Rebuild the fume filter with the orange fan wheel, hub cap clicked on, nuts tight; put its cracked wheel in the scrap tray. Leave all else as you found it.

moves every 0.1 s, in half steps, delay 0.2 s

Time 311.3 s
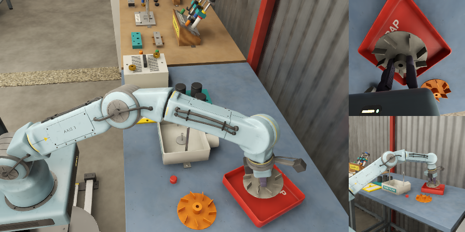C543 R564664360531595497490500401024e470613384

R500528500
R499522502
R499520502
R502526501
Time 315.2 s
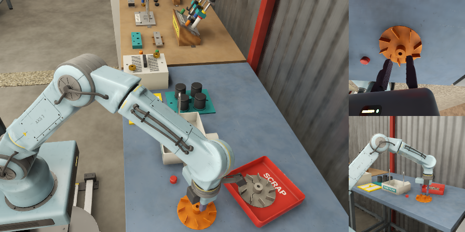C543 R520666344500600500546500411032e450589376

R502534501
R500538500
R499532502
R499522502
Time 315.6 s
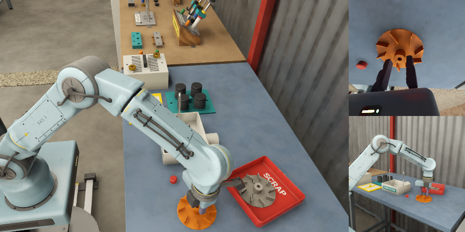C543 R520673344500600500546500411032e452591376

R499510502
R498502503
hold
R499500502
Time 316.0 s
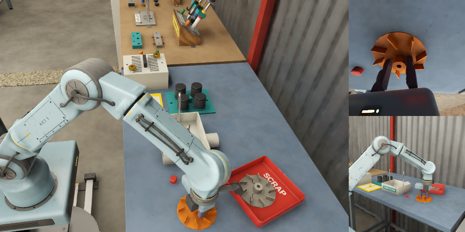C543 R520676345500600500546500411032e453591377

R500500500500500500468
hold
R500500500
hold
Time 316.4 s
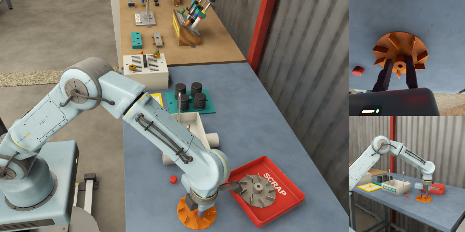C543 R520676345500600500546500411025e453591377

hold
hold
hold
hold
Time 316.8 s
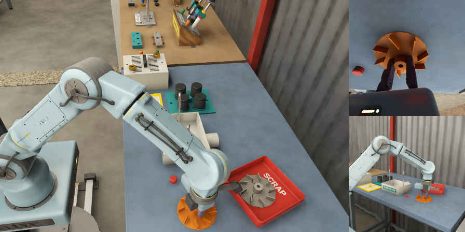C543 R520676345500600500546500411024e453591377

R500490500
R500474500
R499450502
R500430504500498500500
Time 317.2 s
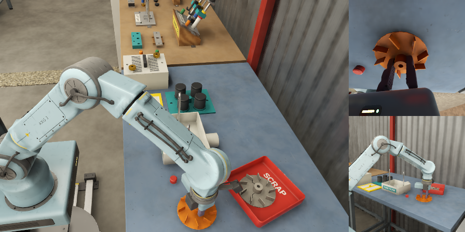C543 R519673345500600500546500411024e452590377

R499410513500490500500
R499404528500484500500
R497406546500476500500
R494416561499470502500
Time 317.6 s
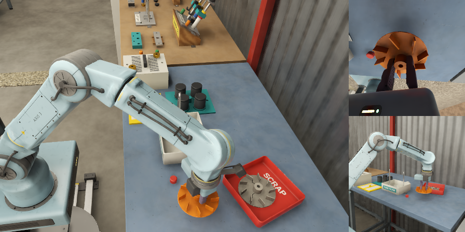C543 R519655348501600500552500415024e446585378

R492426571499468502500
R492432583500466500500
R491444587502468501500
R490448593502466501500
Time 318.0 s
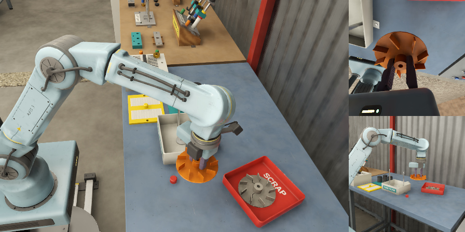C543 R517636366500600500573500432024e439580383

R488454595500466500500
R488458595500468500500
R488462599500468500500
R487466601500468500500
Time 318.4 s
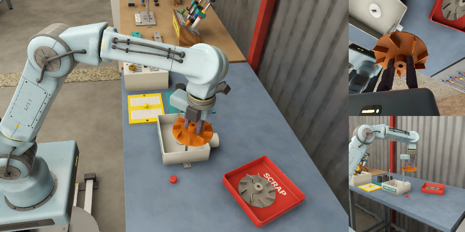C543 R515627384500600500587500450024e434577389

R487478597500472500500e491498521
R488492588500476500500
R492516564502486501500
R494540542502494501500
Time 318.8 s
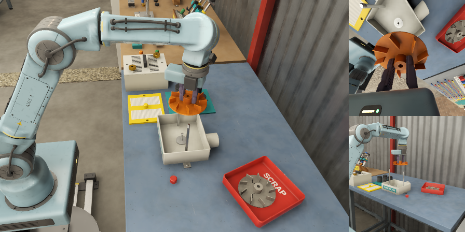C543 R512622405500600500595500470024e432576395

R497568519500498500500
R498588506
R501598498
R501600498
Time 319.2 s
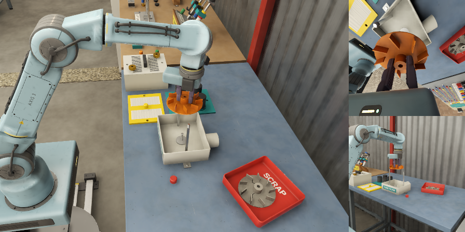C543 R512636411500600500596500473024e432577397

R498594499
R498580499
R498556499
R500534500
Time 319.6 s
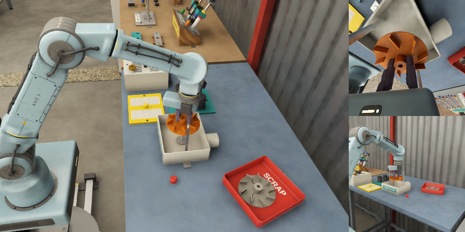C543 R512657411500600500596500473024e436579399

R500514500
hold
R500500500
hold
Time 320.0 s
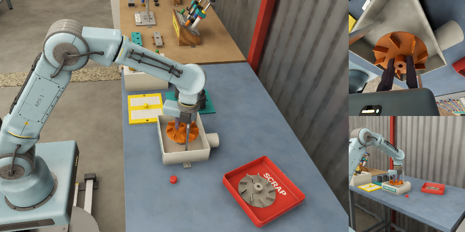C543 R512661411500600500596500473024e437580399

R500502500
R500508500
R500516500
R500524500
R499526502
R500524500
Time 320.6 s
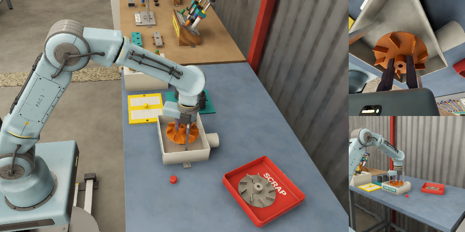C543 R512665411500600500596500473024e438581399

R500520500
hold
hold
hold
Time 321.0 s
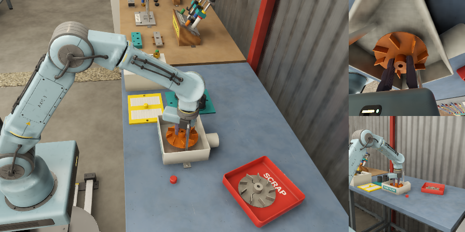C543 R512669411500600500596500473024e439582400

R500510500
R500518500
R500522500
R500518500
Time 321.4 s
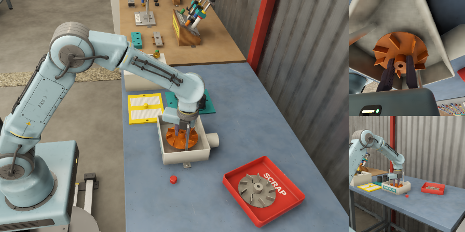C543 R512671411500600500596500473024e440583400

R500510500
hold
hold
R500506500500500500510
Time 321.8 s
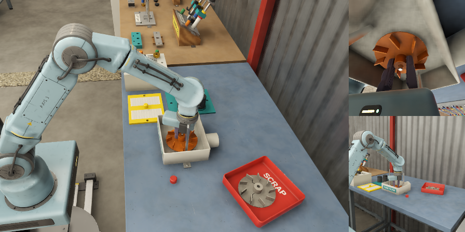C543 R512673411500600500596500473024e441583400

R500506500500500500506
hold
R500498500
hold
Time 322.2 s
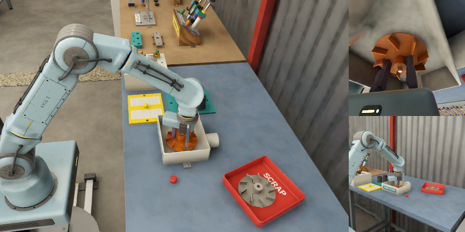C543 R512674411500600500596500473030e441584400

hold
R503492499
R506480499
R504458498500500500503
R503434499
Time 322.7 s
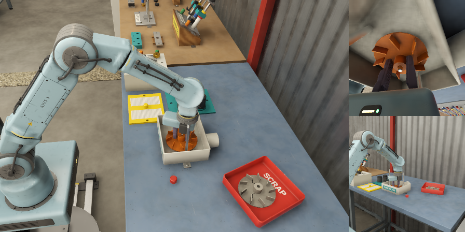C543 R512672411500600500596500473030e441583400

R500416500
R500404500
R499400494500502500500
R498400484500506500500
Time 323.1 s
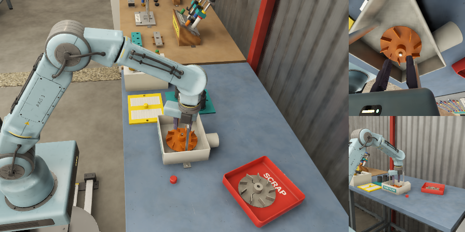C543 R512657410500600500596500473033e435579399

R495412468500510500500
R492430447500514500500
R488458426500516500500
R484484411500516500500
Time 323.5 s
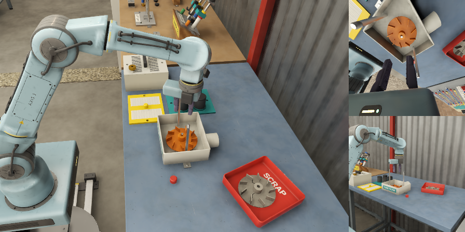C543 R511635403500600500594500466033e430576395

R482506403499516502500
R481524400500516500500
R484544411500516500500
R486562422500516500500
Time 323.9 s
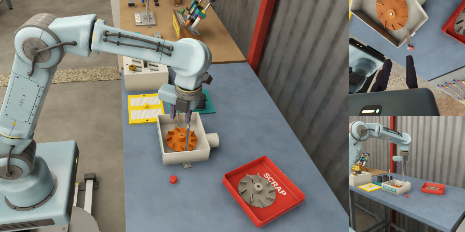C543 R508634385500600500590500456033e427573388

R491580444500514500500
R495594468500508500500e523510486
R496596488
R499590494
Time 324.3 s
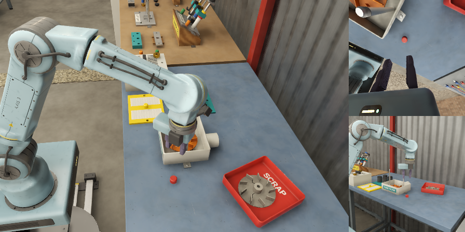C543 R505649371500600500584500446033e430574385

R500568500
R499546502500502500500
R499524502
hold
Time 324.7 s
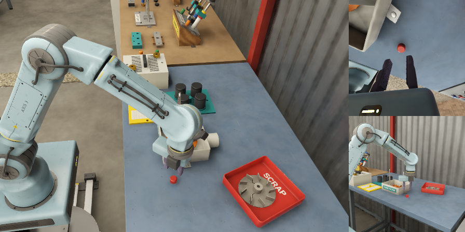C543 R505667370500600500584500446033e435577385

hold
hold
R500500500
hold
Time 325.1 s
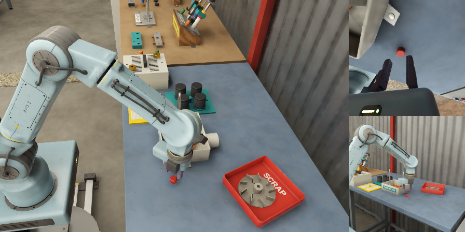C543 R505669370500600500584500446033e436578385

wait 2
R500508500
R501518498
R500528500
R500534500
R500530500
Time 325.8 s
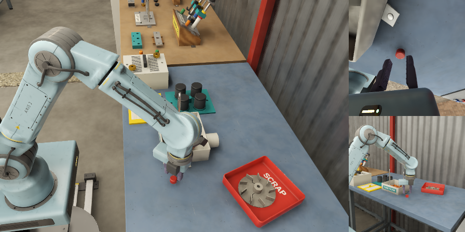C543 R505672370500600500584500446033e437579385

R500520500
R496508502
R494502506
R495500504
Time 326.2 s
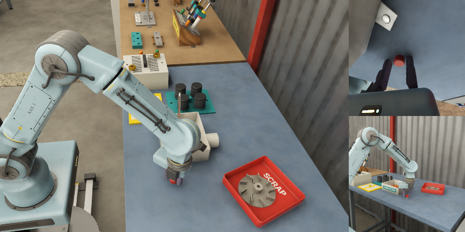C543 R505677370500600500584500446033e439580385

hold
hold
R500500500500498500467
hold
hold
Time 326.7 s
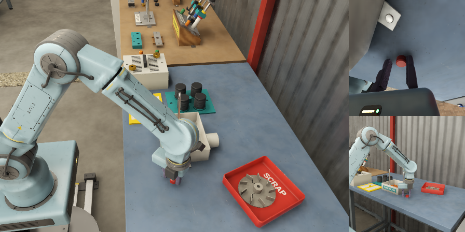C543 R504677370500600500584500446033e439580385

hold
hold
hold
hold
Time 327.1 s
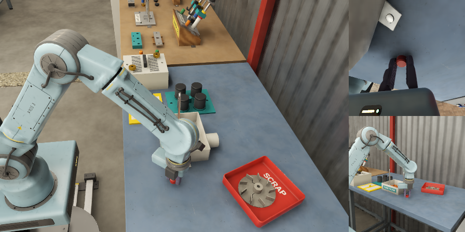C543 R504677370500600500584500446021e439580385

hold
R500488500
R500474500
R500452500
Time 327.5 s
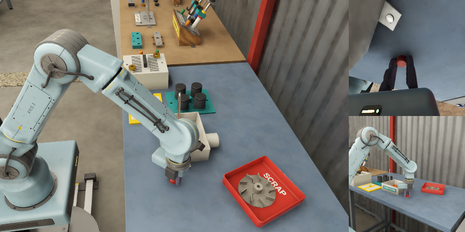C543 R504677370500600500584500446021e438579385

R500434500
R500412500
R499402502
R501398506
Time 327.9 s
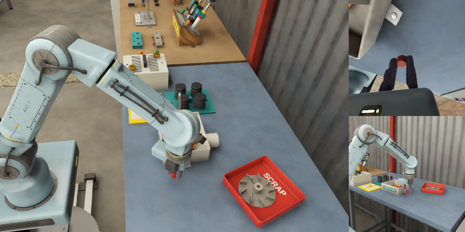C543 R504665370500600500584500446020e432575385

R502400511499496502500
R506406528499490502500
R509420549500486500500
R513444573500486500500
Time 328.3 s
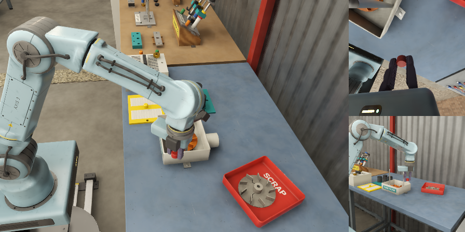C543 R504642372500600500586500448020e426572386

R518466590500486500500
R519492600500484500500
R517514599500484500500
R517538592500484500500
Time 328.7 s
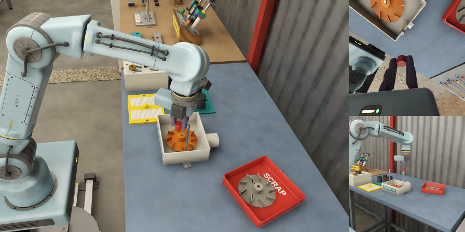C543 R507631389500600500591500458020e427573391

R515560576500484500500
R508580553501486498500
R504592534501490498500
R502590516500494500500e524516504
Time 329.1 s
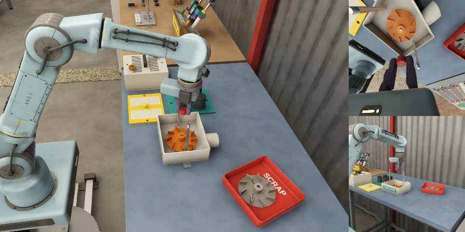C543 R511644409500600500595500470020e432577398

R501580506e522516500
R498556499e515510503
R498532499
R500514500
